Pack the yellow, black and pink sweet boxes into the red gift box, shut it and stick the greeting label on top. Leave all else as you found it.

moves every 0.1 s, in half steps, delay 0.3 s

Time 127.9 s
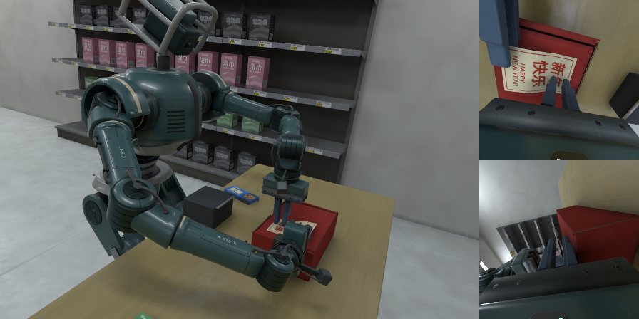C520 R554608427549510587495599491014e456578389 L537613442500600500413500549012e544559517

R470482449499500501540
R468468443499500501535
R469454444500500500500 L501504501
R474456456 L506492498
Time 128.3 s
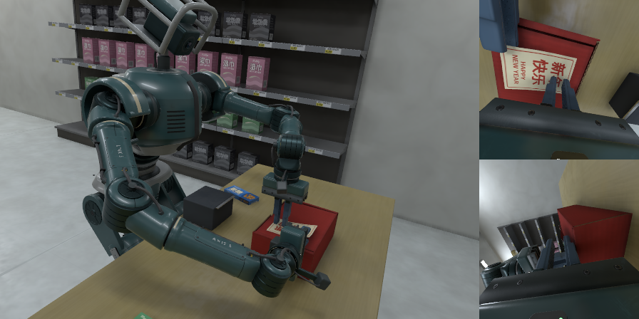C520 R551607422549510587495599491025e454577388 L537613442500600499413501549012e544559517

R483468469 L516480494
R491482484 L534482484
L544496477
L532514482
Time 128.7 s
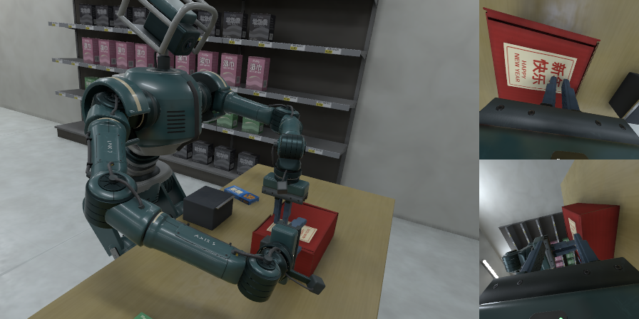C520 R544599410549511586495599491060e447573384 L538613441500600500413500549012e544559517

L513524491
L504518499
L503508497
L507494496
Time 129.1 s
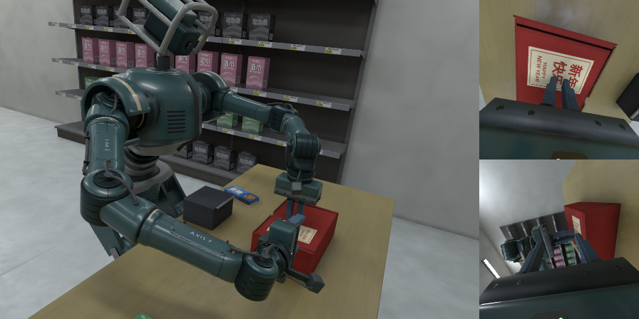C520 R543596408549511587495599491060e446572383 L545611438500600500413500549012e542558513

R501502499 L516482491
L532482482
L542496476
L532514482
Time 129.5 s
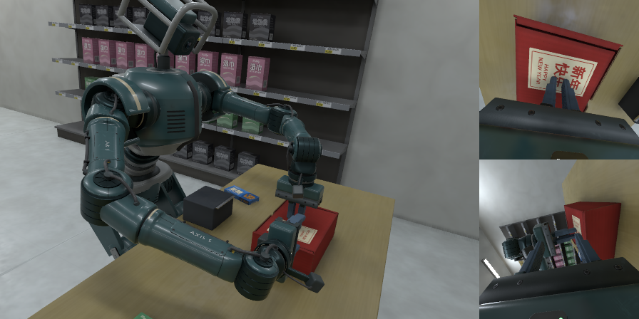C520 R543596408549511587495599491060e446572383 L546613437500600500413500549012e542558512

L515524492
L504520499
L500508500
L501484501
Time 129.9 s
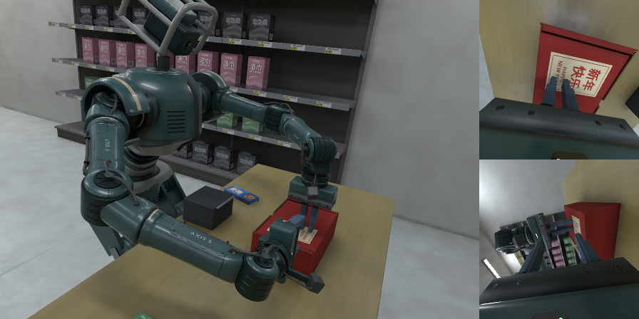C520 R543596408549511587495599491060e447572383 L553612433500600500413500549012e538557506

L500456506501500501540
L497430527500500500540
L496420549500500500540
L496420562500500500540
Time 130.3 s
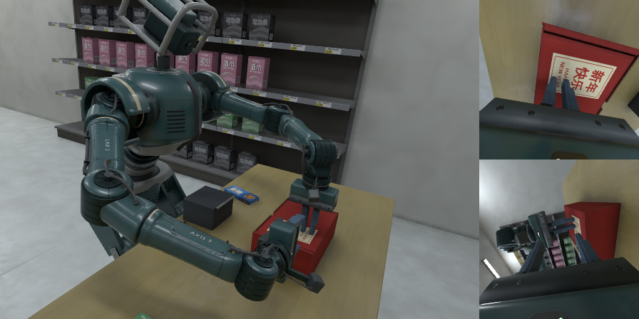C520 R543597408549511587495599491060e447572383 L554612432500600500413500549012e538556506

L495426563500500500537
L495440555
L496456541
L497478521
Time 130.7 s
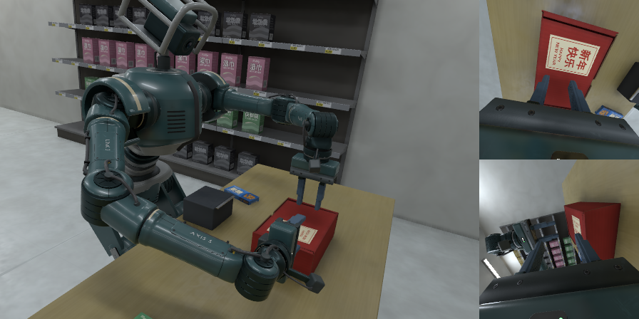C520 R543596408549511587495599491060e447572383 L553595441500600500413500549042e545549516

hold
hold
hold
hold
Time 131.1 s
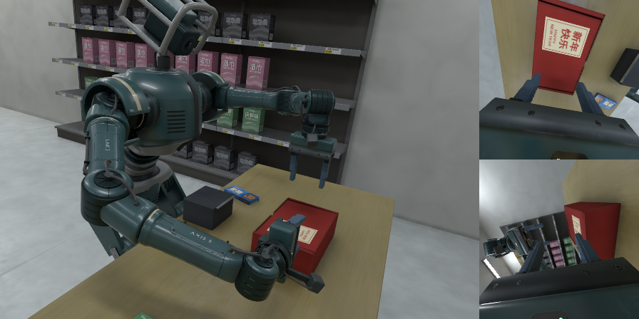C520 R543596408549511587495599491060e447572383 L552586450500600500413501549070e549545525

hold
hold
hold
hold
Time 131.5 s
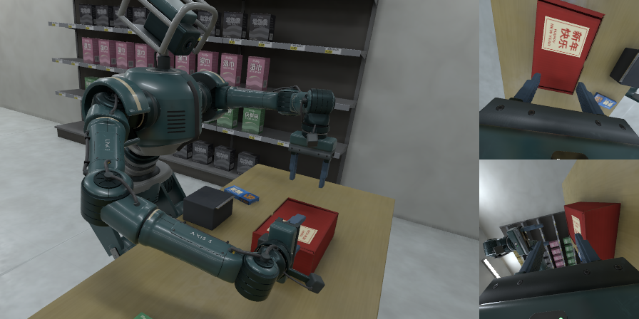C520 R543596408549511587495599491060e447572383 L552586450500600500413500549070e549545525

hold
hold
hold
hold
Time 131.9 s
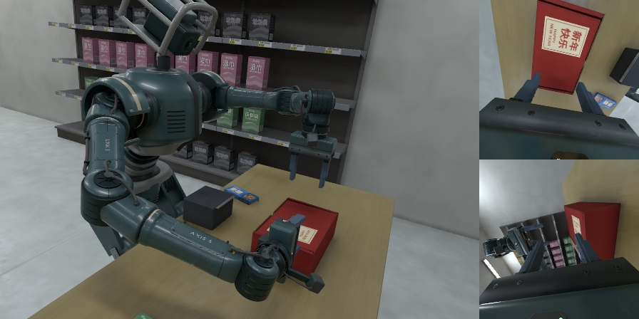C520 R543596408549511587495599491060e447572383 L552586450500600500413500549070e549545524

done
